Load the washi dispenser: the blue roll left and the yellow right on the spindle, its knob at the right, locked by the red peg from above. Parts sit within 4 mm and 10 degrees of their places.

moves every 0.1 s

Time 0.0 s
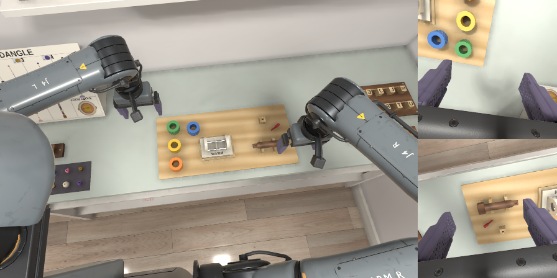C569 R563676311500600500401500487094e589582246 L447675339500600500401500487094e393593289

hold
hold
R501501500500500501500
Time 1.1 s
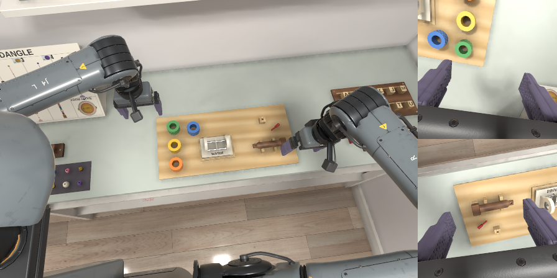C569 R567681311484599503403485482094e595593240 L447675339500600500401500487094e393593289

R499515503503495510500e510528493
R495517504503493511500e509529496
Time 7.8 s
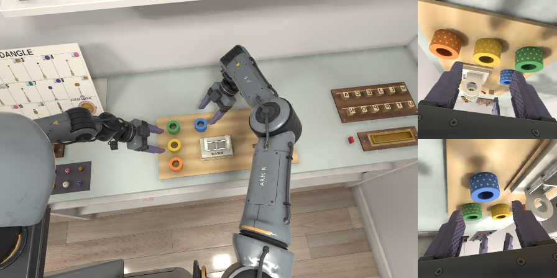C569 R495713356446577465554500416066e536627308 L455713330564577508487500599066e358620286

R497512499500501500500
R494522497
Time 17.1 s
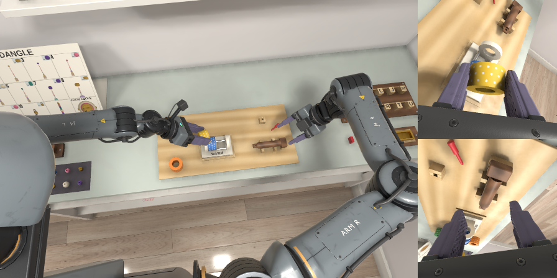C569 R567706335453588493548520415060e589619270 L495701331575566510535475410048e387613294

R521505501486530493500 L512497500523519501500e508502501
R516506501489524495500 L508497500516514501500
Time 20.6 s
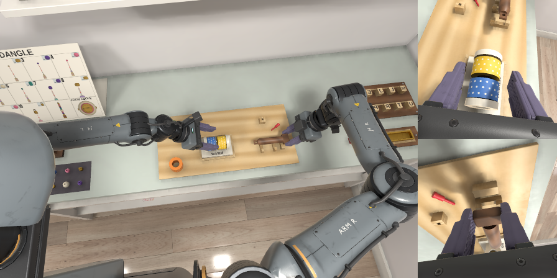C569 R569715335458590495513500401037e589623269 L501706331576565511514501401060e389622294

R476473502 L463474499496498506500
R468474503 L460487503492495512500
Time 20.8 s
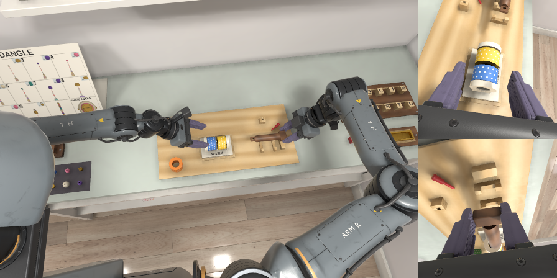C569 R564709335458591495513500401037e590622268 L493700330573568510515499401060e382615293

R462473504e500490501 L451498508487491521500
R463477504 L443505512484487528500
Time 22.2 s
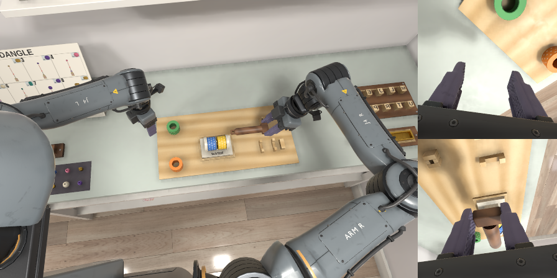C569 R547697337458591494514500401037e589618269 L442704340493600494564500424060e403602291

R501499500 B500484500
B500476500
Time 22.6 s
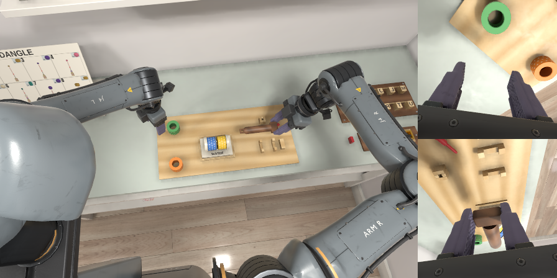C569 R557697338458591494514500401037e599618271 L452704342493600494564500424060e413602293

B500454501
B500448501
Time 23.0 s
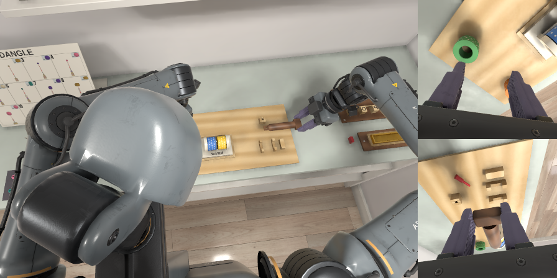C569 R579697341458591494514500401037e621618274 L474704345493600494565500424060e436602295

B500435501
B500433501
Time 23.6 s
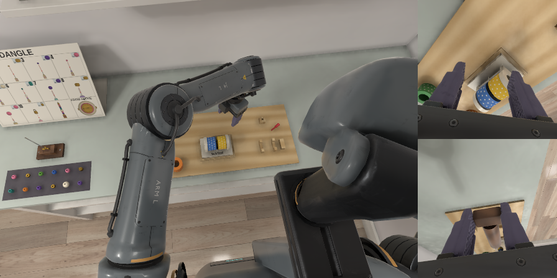C569 R624697348458591494514500401037e666618281 L519704351493600494565500424060e480602301

L500500501 B500437502
B500440501
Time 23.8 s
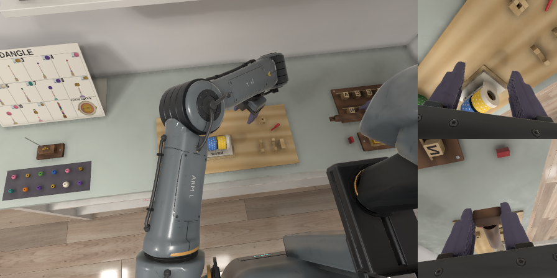C569 R637697350458591494515500401037e680618283 L533703353493600494565500424060e494602303

B500445500
B500450501
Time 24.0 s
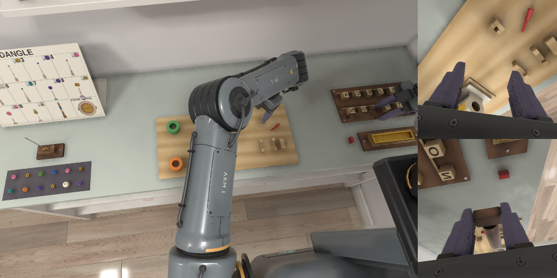C569 R650697352458591494515500401037e693618285 L545704355493600494565500424060e507602305

B500457501
B500464501
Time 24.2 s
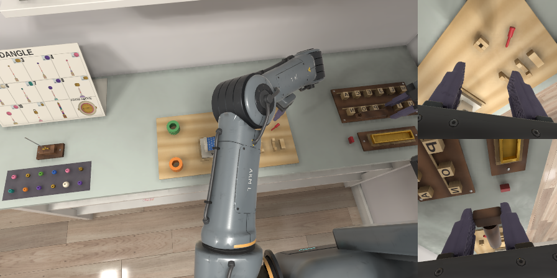C569 R660697354458591494515500401037e702618287 L555704356493600494565500424060e517602306

B500471500
B500478500
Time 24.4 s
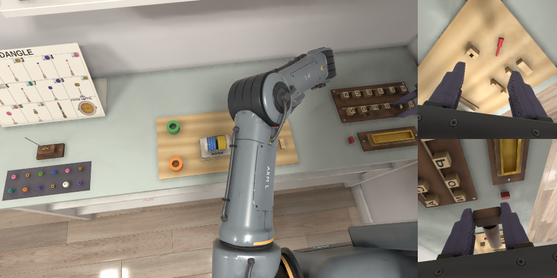C569 R666697355458591494515500401037e709618288 L562704357493600494566500424060e523602307

B500487500
hold
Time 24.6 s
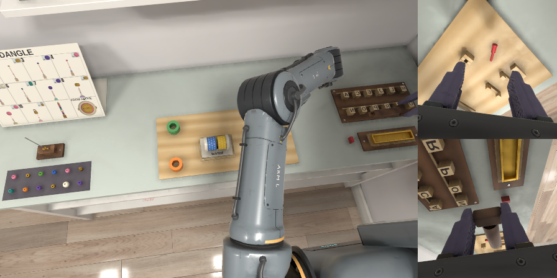C569 R670697355458591494515500401037e712618288 L565704358493600494566500424060e527602308

hold
hold
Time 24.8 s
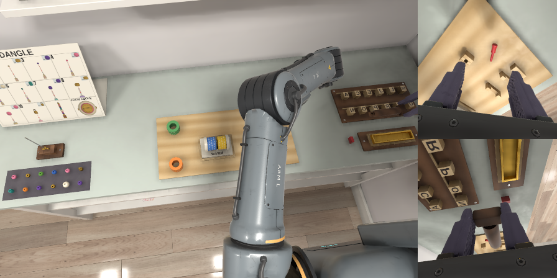C569 R669697355458591494515500401037e712618288 L564704357493600494566500424060e526602308

hold
hold
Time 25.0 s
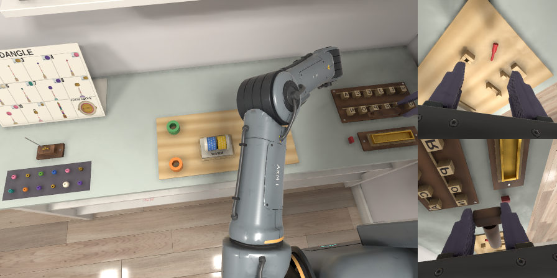C569 R669697355458591494515500401037e712618288 L564704357493600494566500424060e526602308

hold
hold
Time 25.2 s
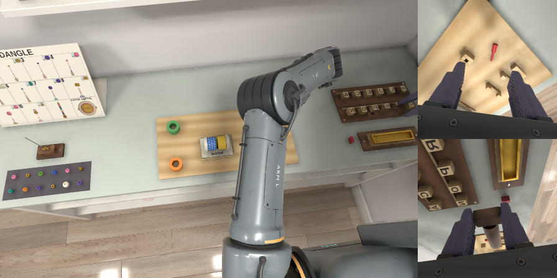C569 R669697355458591494515500401037e712618288 L564704357493600494566500424060e526602308

L502512499500500500462e500513503
L505526498500501500500e500529506
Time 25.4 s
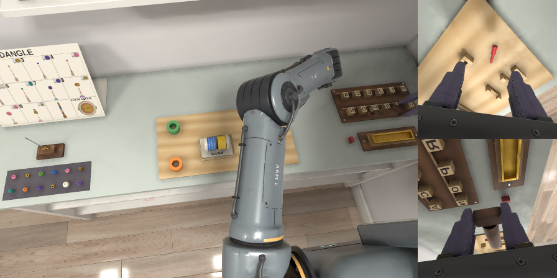C569 R669697355458591494515500401037e712618288 L565707357493600494565500424060e526604308

L507536496e504533505
L507540496e505534504
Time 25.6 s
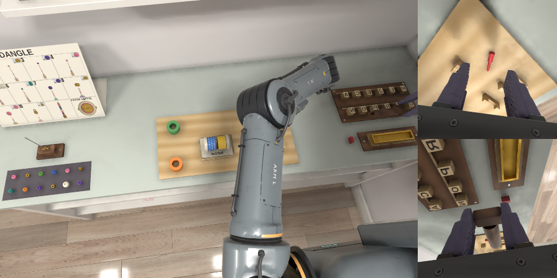C569 R669697355458591494515500401037e712617288 L567716357493600494565500424041e527611310

L506535497501501500500e504532502
L504526498
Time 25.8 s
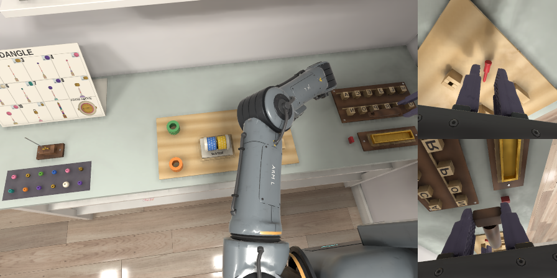C569 R669697355458591494515500401037e712618288 L568723356493600494564500423022e528619310

L502520500
L500518500
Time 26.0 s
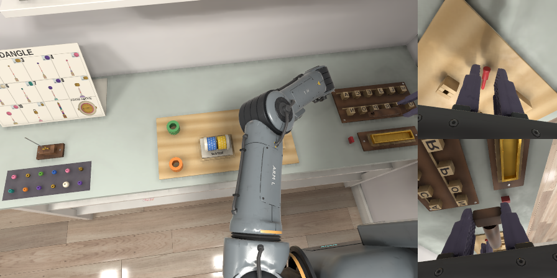C569 R669697355458591494515500401037e712617288 L568727356493600494564500423022e530622310

L499515500e500515499
L500512500e500515499
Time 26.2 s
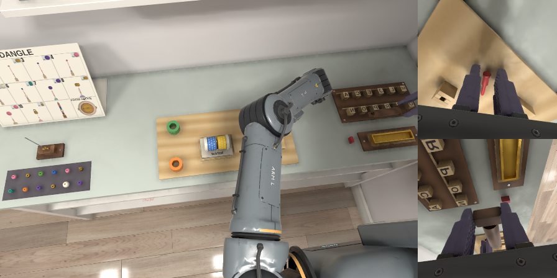C569 R669697355458591494515500401037e712617288 L568730356493600494564500423022e530626310

L500507501
L500502500
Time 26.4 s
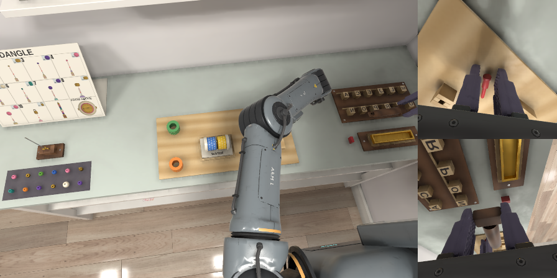C569 R669697355458591494515500401037e712618288 L568731356493600494564500423022e530628310

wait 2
L500501500500500500478
hold
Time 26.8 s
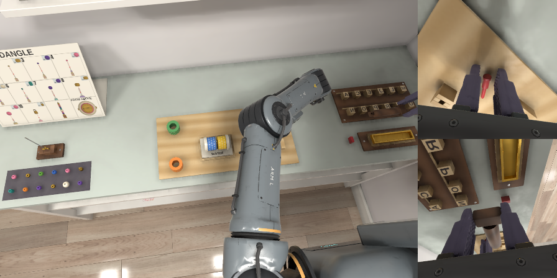C569 R669697355458591494515500401037e712618288 L568731356493600494564500423022e530628310

hold
hold
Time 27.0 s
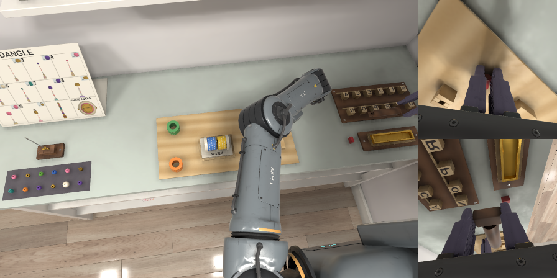C569 R669697355458591494515500401037e712618288 L568731356493600494564500423010e530628310

hold
hold
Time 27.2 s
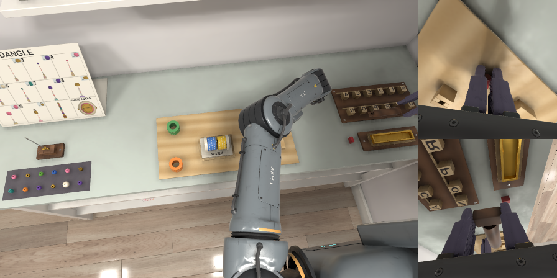C569 R669697355458591494515500401037e712618288 L568731356493600494564500423010e530628310

R492500499 L500492500
R478501497 L500476500
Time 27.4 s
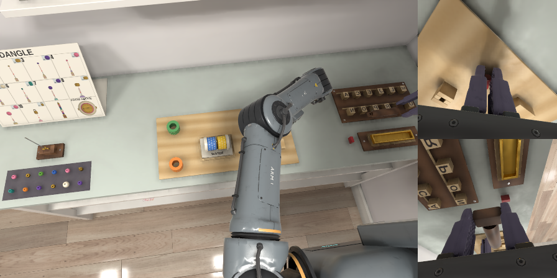C569 R667697355458591494515500401037e712618288 L568728356493600494564500423010e530627310

R463501495 L497462500
R451501493 L493457499500501499500
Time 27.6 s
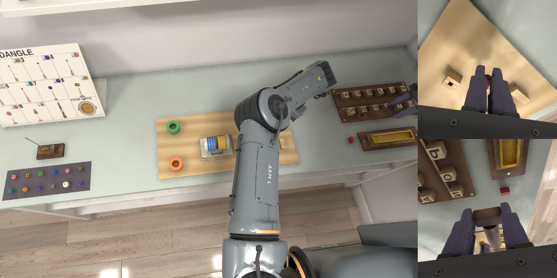C569 R657697353458591494515500401037e712618289 L568719356493600495564500423010e527621310

R445502492 L487461496500502496500
R444502491e491499514 L479469493500504494500
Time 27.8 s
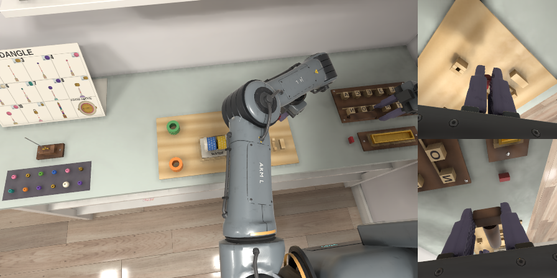C569 R645698351458591494515500401037e710619292 L564711355497600496562499422010e520614310

R444502492500501501500e489497517 L468479490500506492500
R444502492 L457488487501508490500
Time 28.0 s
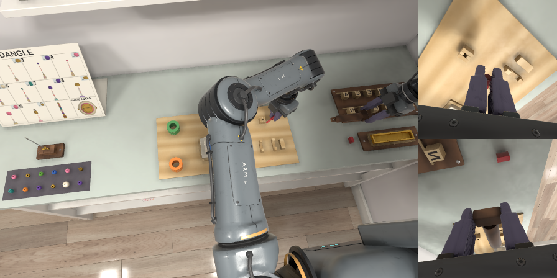C569 R633698349458591494514500401037e707618295 L556707352503600496558495418010e508610309

R443502492 L450493485502509488500
R444502491 L446495483503509487500
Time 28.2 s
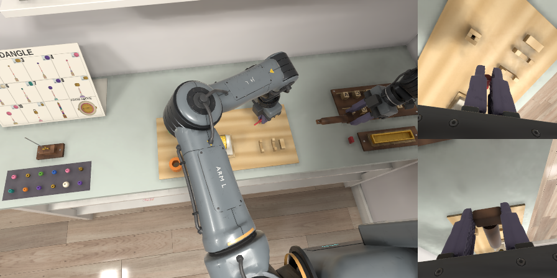C569 R620699347458591494514500401037e703619300 L545706349512599498551492414010e490608305

R445501492 L445495483504510486500
R444502492e472500527 L445496483504510486500
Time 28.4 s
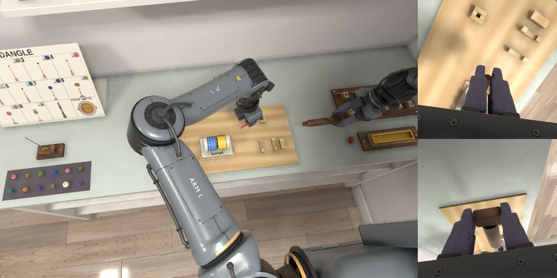C569 R607699345458590494514500401037e698620306 L532705345523597500543490410010e473608296

R444502492 L445495483504509486500
R445501492 L445494483505509487500
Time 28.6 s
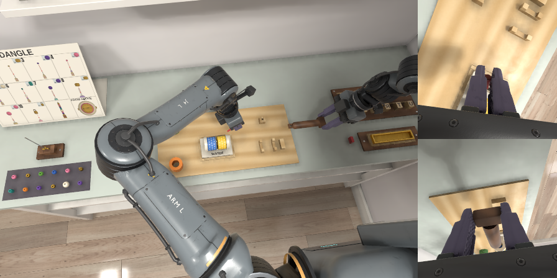C569 R595700343458591494514500401037e690620312 L520703341533594502536489407010e459610286

R444503492500501500500 L444494483506509487500
R444505492 L444495483506509487500e462505448
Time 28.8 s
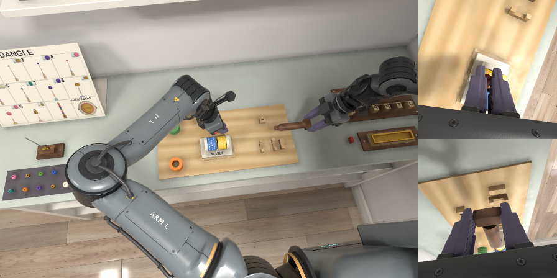C569 R582701341458591494513500401037e681621318 L508702337542591504528491404010e449611274

R445509492 L445495484507509487500e471505452
R448515493 L446494484507509488500
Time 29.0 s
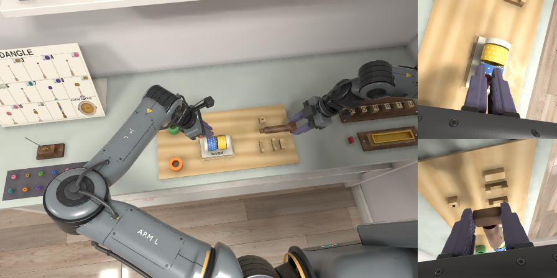C569 R570703340458591494513500401037e671623322 L495701333551586506521494402010e442612263

R452524493e456513514 L451495485507508489500
R456531494 L461496488506506491500
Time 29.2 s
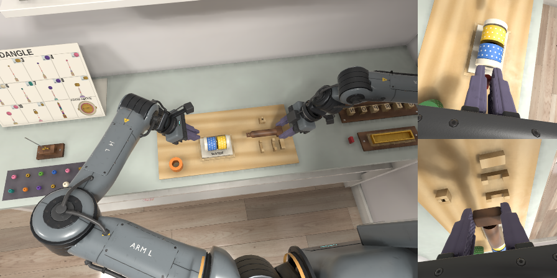C569 R559709338458591494513500401037e661626326 L485700330558581507515498401010e439614254

R464531495 L476497493503503495500
R473525497 L491499498501501498500
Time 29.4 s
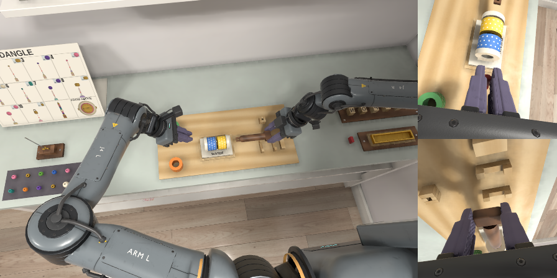C569 R552716337458591494513500401037e652630327 L481699328561579508513500401010e437615251

R485515499
R494506500
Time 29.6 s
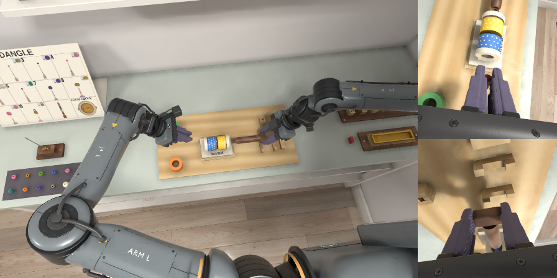C569 R549719336458591494513500401037e648633327 L481699328561579508513500401010e437615251

hold
R501500500 L500500500
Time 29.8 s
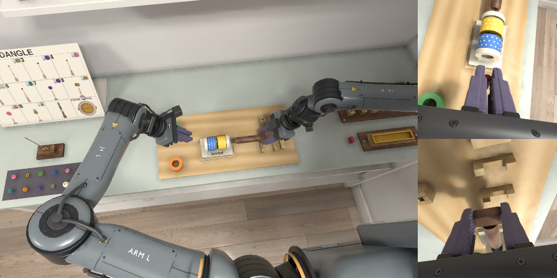C569 R549719337458591494513500401037e648633327 L481699328561579508513500401010e437615251

hold
R495500499
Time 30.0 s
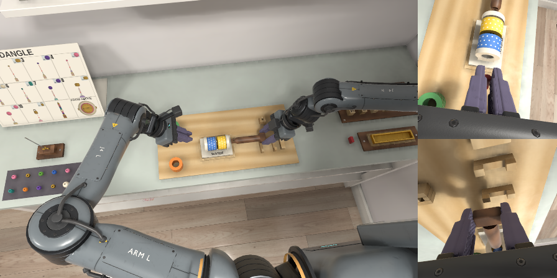C569 R549719336458591494513500401037e648633327 L481699328561579508513500401010e437615251

R484500498500500501500
R476500497
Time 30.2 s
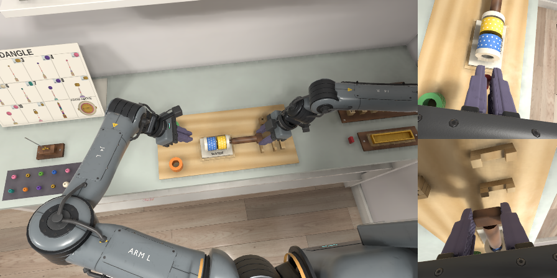C569 R545719336457590494513500401037e645634327 L481699328561579508513500401010e437615251

R472500497
R470500497e470499500
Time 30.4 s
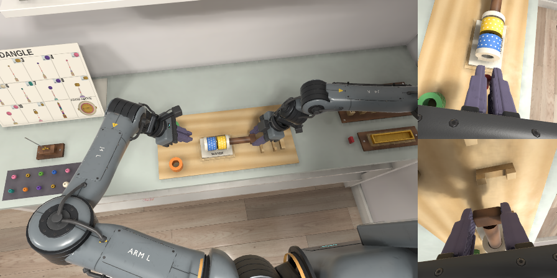C569 R538719335457590494513500401037e640635327 L481699328561579508513500401010e437615251

R470500496
R470500496
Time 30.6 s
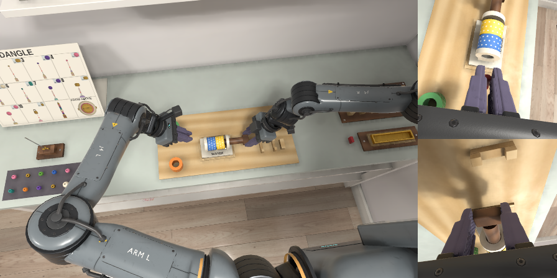C569 R531719334457590494513500401037e633634327 L481699328561579508513500401010e437614251

R470500496
R474499497
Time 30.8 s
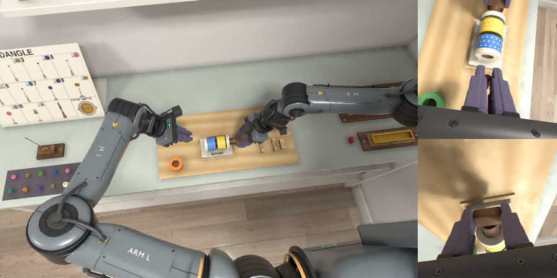C569 R525719333457590494513500401037e626635326 L481699328561579508513500401010e437615251

R479500497
R486500498
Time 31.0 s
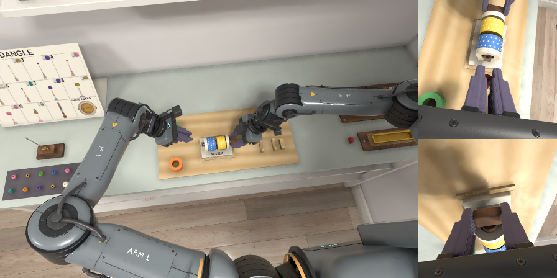C569 R521719333457590494513500401037e622635325 L481699328561579508513500401010e437615251

hold
hold
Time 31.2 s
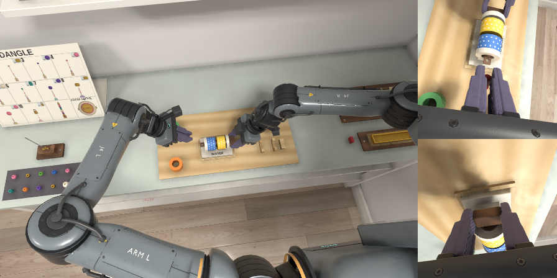C569 R520719333457590495513500401037e620635325 L481699328561579508513500401010e437615251

hold
L504502500501500492500
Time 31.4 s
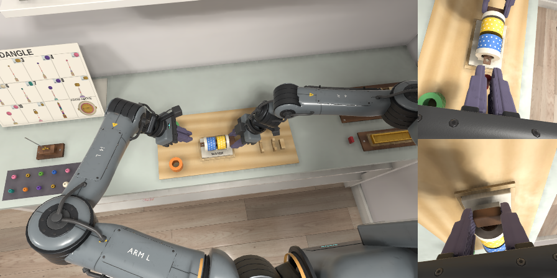C569 R520719333457590495513500401037e620635325 L481699329562578508513500401010e437615251

L509503501502500483500
L514505501503500475500
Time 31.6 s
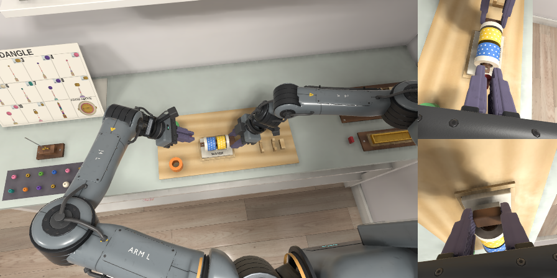C569 R520719333457590495513500401037e620635325 L484700329574567509513500401010e437617250

L516505501504500469500
L515504501504500467500
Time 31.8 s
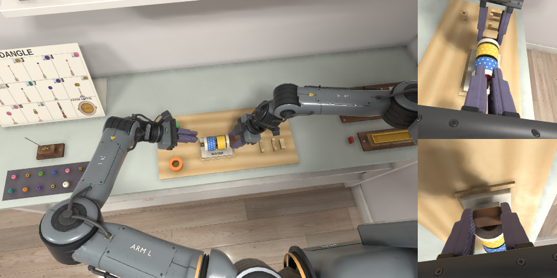C569 R520719333457590495513500401037e620635325 L488701329588547511512499401010e437623251

L513503500504499469500
L510504499503499476500
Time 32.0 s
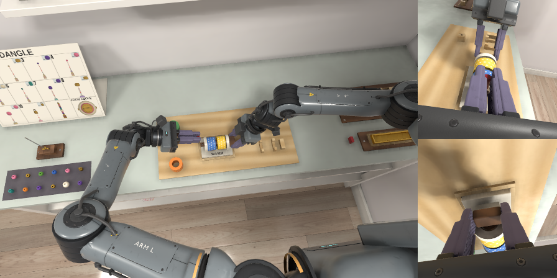C569 R520719333457590495513500401037e620635325 L490702329596527512512499401010e438631251

L507506499502500484500
L506510500502500491500
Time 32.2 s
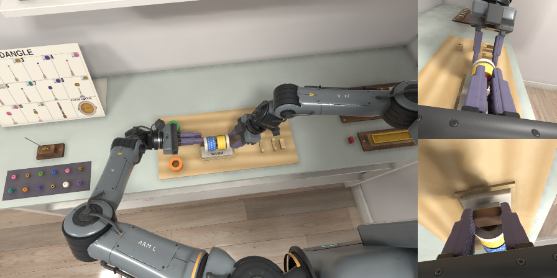C569 R520719333457590495513500401037e620635325 L492703329598517512512500401010e439637251

L506514500501499496500
L504510500
